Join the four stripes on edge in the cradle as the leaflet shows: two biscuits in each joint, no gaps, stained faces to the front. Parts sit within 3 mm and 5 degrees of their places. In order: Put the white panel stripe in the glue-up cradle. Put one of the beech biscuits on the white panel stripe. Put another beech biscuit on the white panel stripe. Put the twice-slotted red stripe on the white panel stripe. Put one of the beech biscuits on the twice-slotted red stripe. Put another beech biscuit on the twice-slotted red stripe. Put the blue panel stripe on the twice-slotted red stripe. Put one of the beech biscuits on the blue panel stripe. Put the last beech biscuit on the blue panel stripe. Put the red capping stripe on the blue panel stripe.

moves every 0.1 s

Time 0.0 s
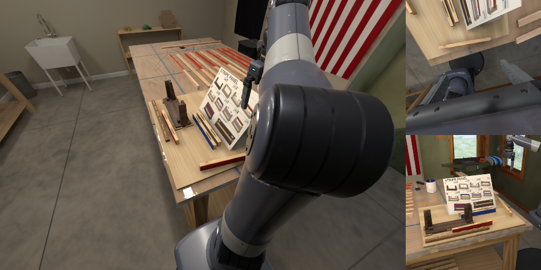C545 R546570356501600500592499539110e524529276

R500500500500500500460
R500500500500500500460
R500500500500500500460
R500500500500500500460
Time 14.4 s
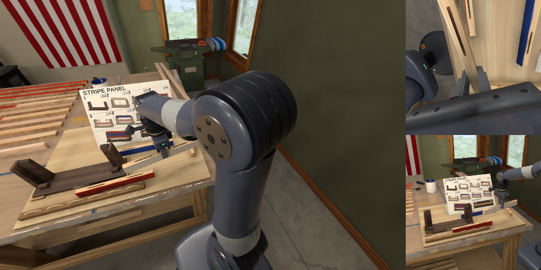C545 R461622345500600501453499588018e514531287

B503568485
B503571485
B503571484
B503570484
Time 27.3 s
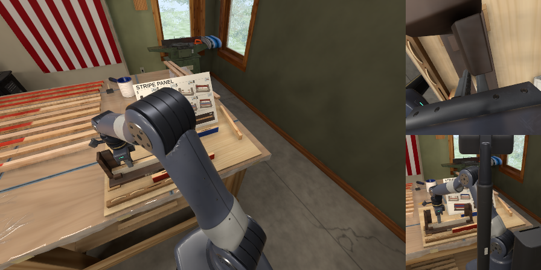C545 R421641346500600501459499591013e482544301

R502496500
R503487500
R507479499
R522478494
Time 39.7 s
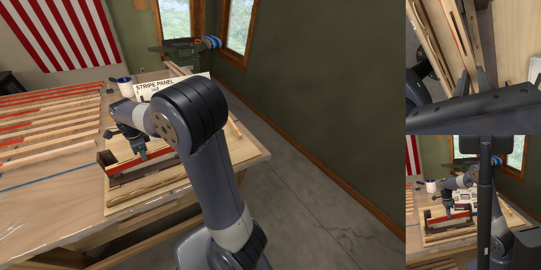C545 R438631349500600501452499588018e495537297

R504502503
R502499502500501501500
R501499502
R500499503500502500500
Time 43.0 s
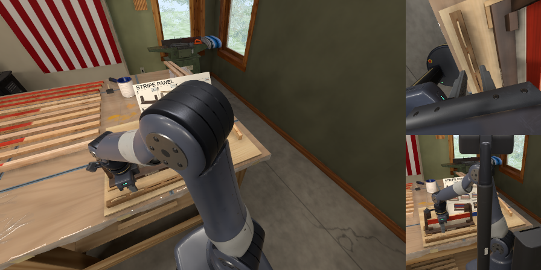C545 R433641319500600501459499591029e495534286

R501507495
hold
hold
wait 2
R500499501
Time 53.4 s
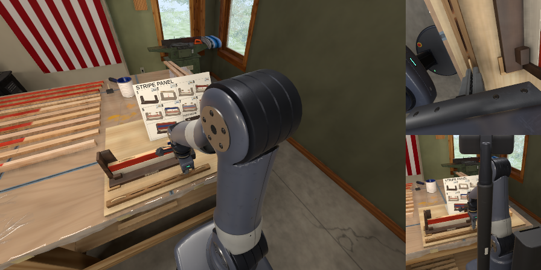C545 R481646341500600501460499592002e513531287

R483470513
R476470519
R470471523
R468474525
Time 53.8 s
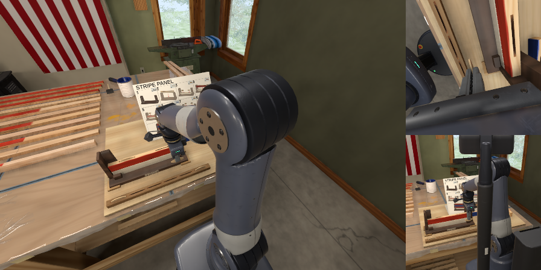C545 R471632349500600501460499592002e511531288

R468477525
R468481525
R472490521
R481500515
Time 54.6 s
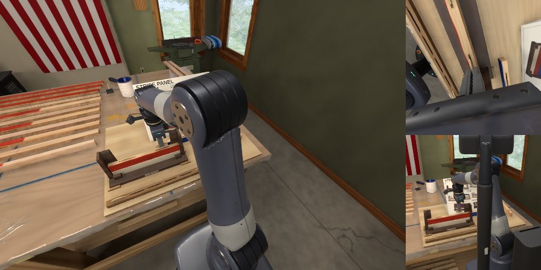C545 R454626361500600501460499592002e502536299

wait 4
R502499499
hold
hold
hold
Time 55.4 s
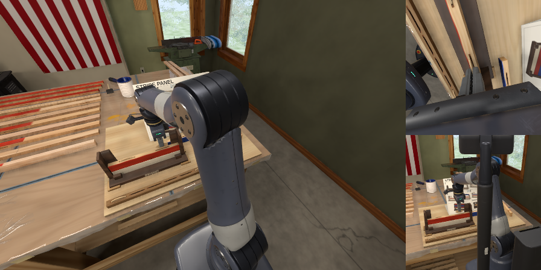C545 R454626361500600501460499592002e502536299

R500502500
R500505500
R501507500500499501500
R501507500
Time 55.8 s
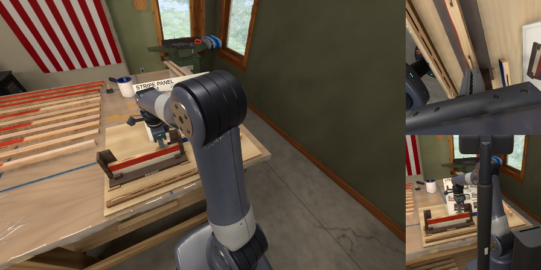C545 R454628361499600501459499591002e502536299

R501506499500500500500
R501506499
R501507500
R501506500
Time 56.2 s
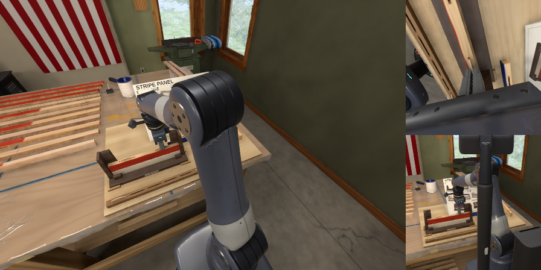C545 R454631361500600501459499591002e501536300

R501503499
R501501499
hold
hold
R501500500500500500540
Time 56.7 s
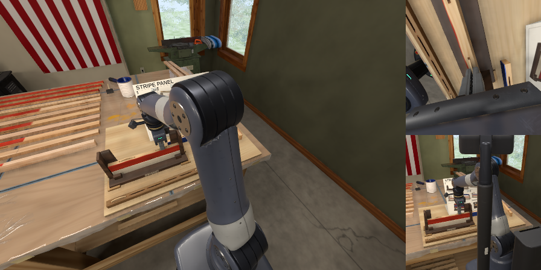C545 R454631361500600501459499591002e501536301

R501500500500500500540
R501499500500500500535
R501496500
R501486500
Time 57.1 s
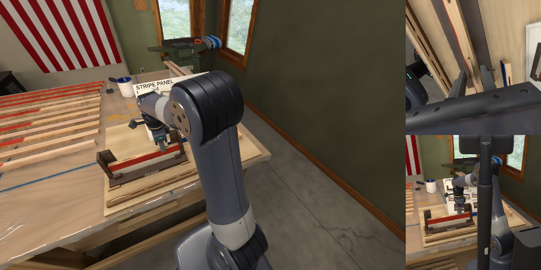C545 R454631361500600501459499591035e501536300

R502476501
R506465506
R512459514
R521463524
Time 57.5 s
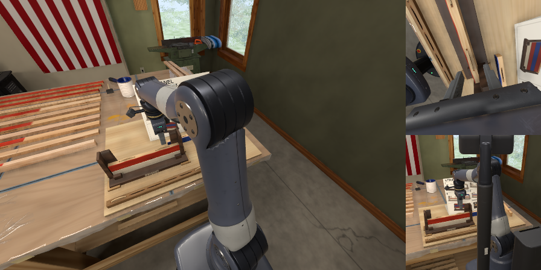C545 R457617364499600501459499591043e504535298

R529474533
R533488538
R534500540
R534510539
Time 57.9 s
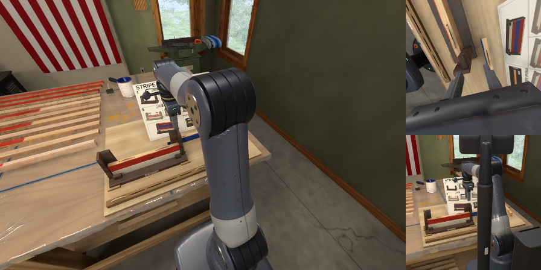C545 R470611380499600500459499591043e507537305

R533518538
R530527535
R526534530
R520540523
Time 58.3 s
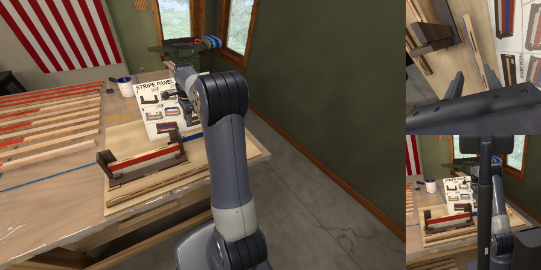C545 R483622395500600500459500591043e508543318

R515541516
R509535509
R504526503
R501513500
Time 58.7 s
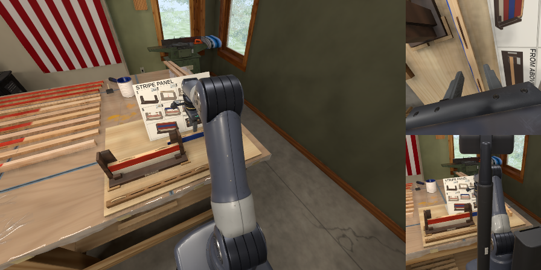C545 R487637400500600500459500591043e508548325

hold
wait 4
R500500499
hold
R500499499
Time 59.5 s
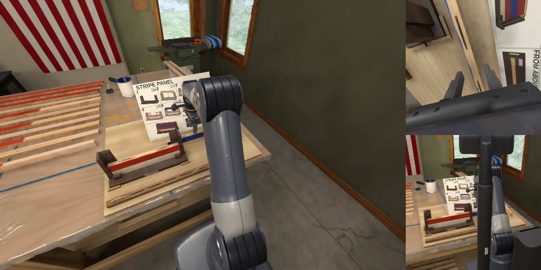C545 R487638400500600501459499591043e508548325

hold
hold
R500509499
R501519498
R501523498
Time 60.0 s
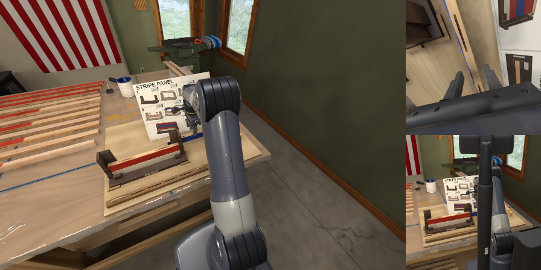C545 R487644400500600501459499591043e508549326

R501520499
R500518499
R501516499
R501509499
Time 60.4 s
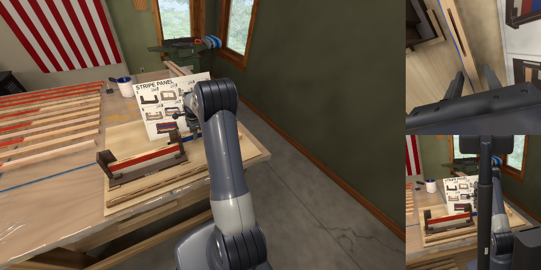C545 R487652400500600500459500591043e507551329

hold
hold
R500499499500500500460
R500499499500500500460
R501499499500500500460
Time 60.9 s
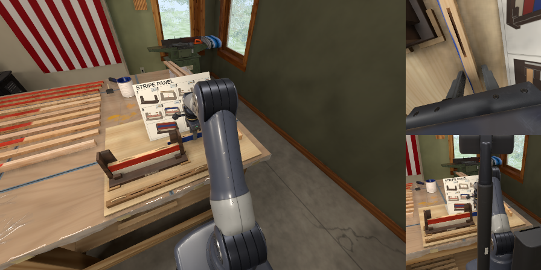C545 R487652400500600501459500591032e507551329

hold
hold
hold
R500498499
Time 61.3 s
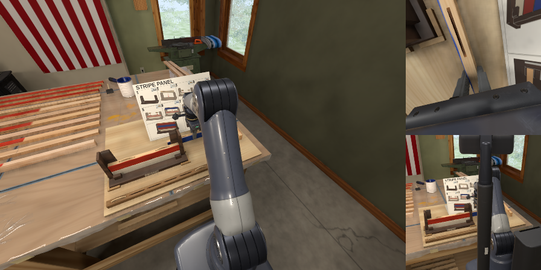C545 R487652400500600500459500591018e507551329

R500488499
R500475499
R501463498
R501455496
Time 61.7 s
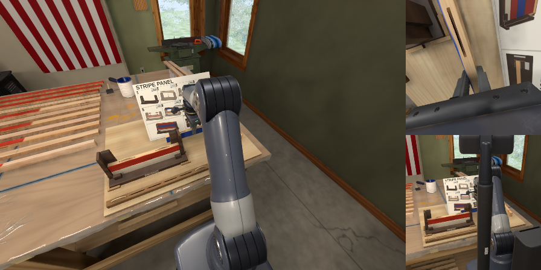C545 R487640399500600501459499591018e508548326

R500449492500499500500
R500448488
R500448484
R500449480
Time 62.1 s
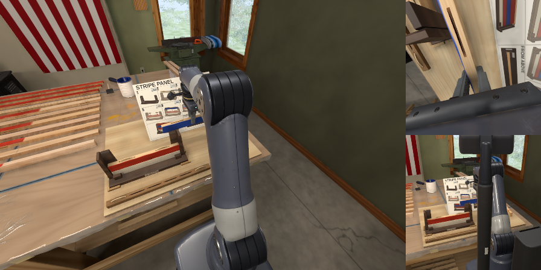C545 R487618394500600501459499591018e510542316

R499451475500499500500
R499456470
R499460464499499500500
R498464459499499500500
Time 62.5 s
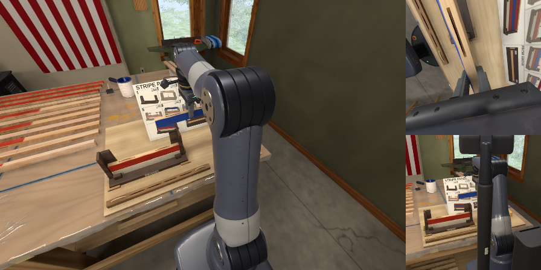C545 R486599380500600501457499590018e513535302

R496470455500499500500
R495477452500499500500
R494483450
R493489448499499500500
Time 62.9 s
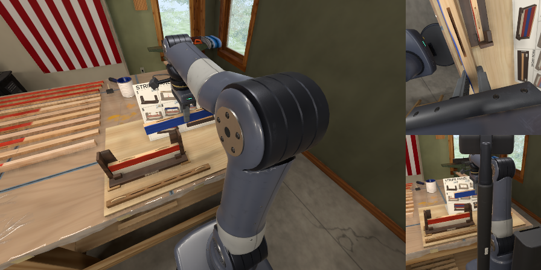C545 R483590359500600501456499590018e517530284

R491496447499498500500
R489501447
R486507449
R482513451499499500500
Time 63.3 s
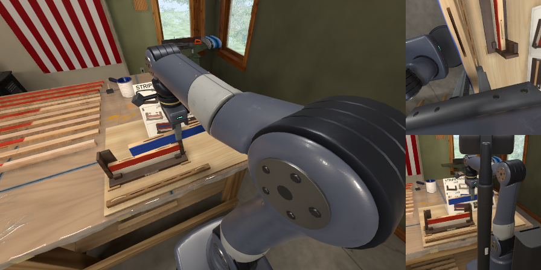C545 R478591337500600501455499589018e525529269

R477520456
R473526462500499501500
R468531476500499501500
R464534489
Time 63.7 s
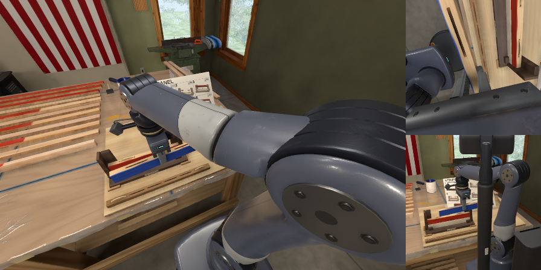C545 R465603323500600501453499588018e528529267

R461534505499499500500
R461531519
R463527530
R466523536500499501500
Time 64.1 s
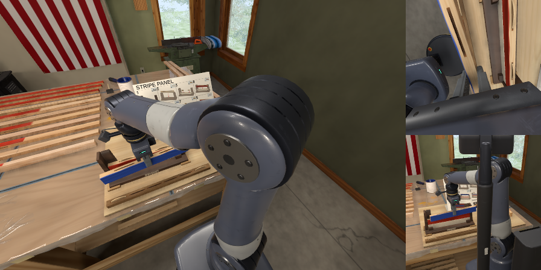C545 R449615332501600500452500588018e513530280

R469519538
R474515537
R479511532
R485508525
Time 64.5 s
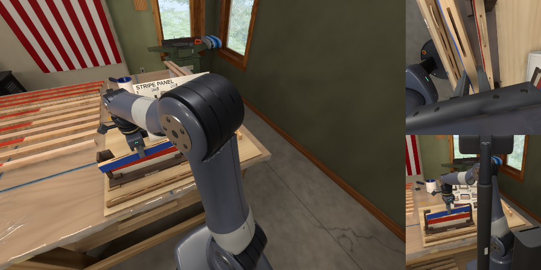C545 R439621346500600500452500588018e499534292

R493504514
R498501505
hold
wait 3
R502499500
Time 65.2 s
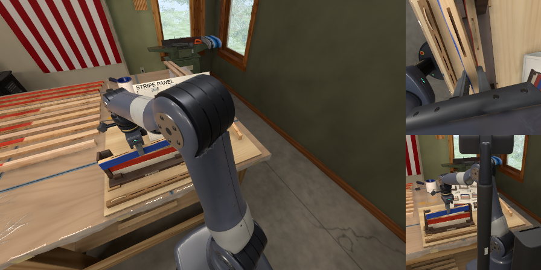C545 R437622348500600500452500588018e497536295

hold
hold
hold
R503505501
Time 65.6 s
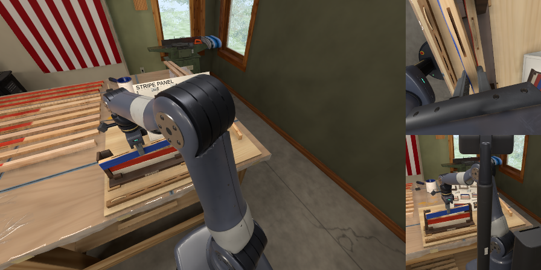C545 R437622349500600501452500588018e497536295

R504509502
R505507503500501500500
R504502503
R503499502500501500500
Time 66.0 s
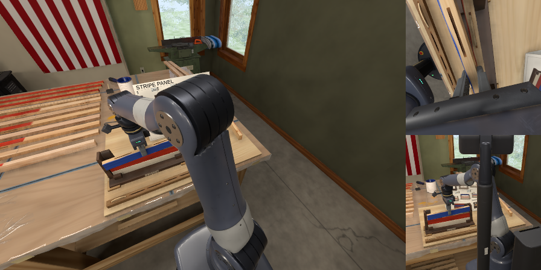C545 R439625350500600500452500588018e497536296

R501499502500502500500
R500499504
R499499505501503500500
R499499505501504500500
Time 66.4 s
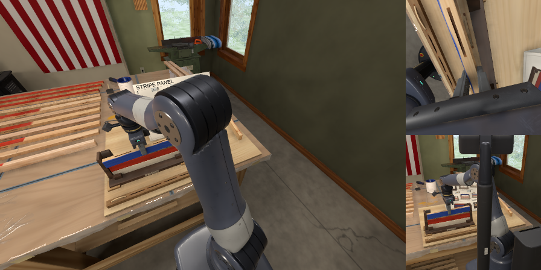C545 R438625351500600501456499590018e496537297

R499499505500504500500
R498499505
R499500503500501500500
R500502501
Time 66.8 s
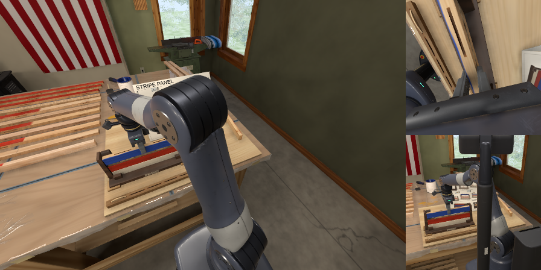C545 R437625353500600501459500591018e495538298

R500505500
R501507500
R501507500
R501506500
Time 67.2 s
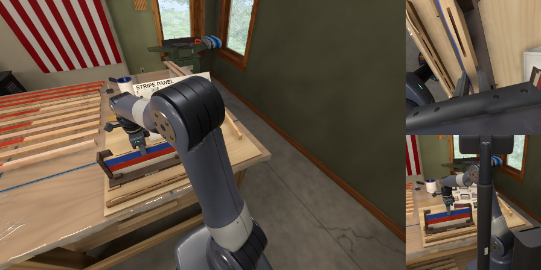C545 R437628353500600501459499591018e494538299

R501506500500500501500
hold
hold
R501504500500500500511
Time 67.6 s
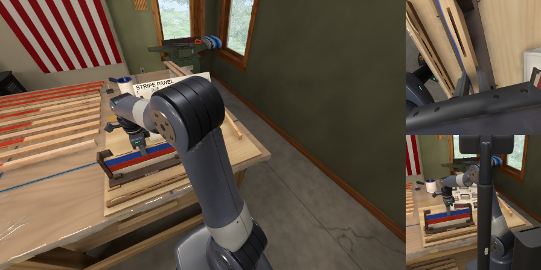C545 R437629354500600501459499591019e494538300

hold
hold
hold
R501498499
R501490499
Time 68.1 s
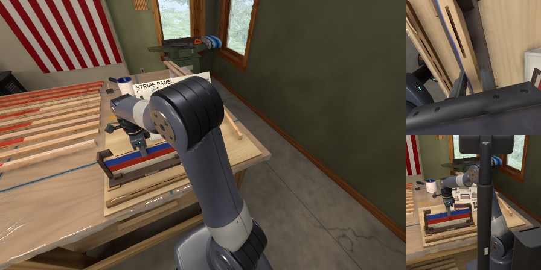C545 R437630353500600501459499591029e493538300

R501481498
R500474490
R499474479
R496486465
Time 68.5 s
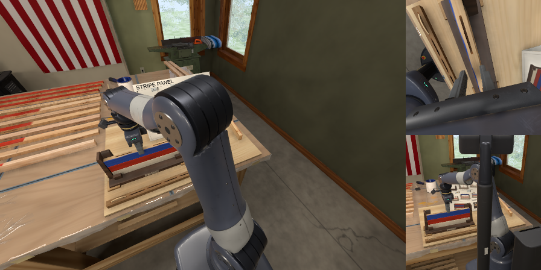C545 R436620349500600501459499591029e497536295

R493502455
R490513451
R487519454
R483524458
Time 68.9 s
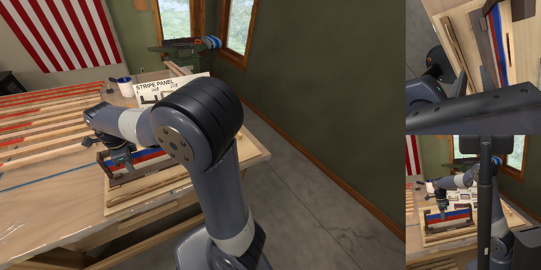C545 R431625329500600501459499591029e498534287

R480526462
R478529467
R477529473
R480524482
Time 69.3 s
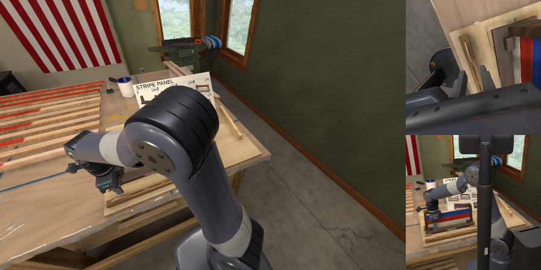C545 R422637315500600501459499591029e489536286

R484517489
R492509495
hold
hold
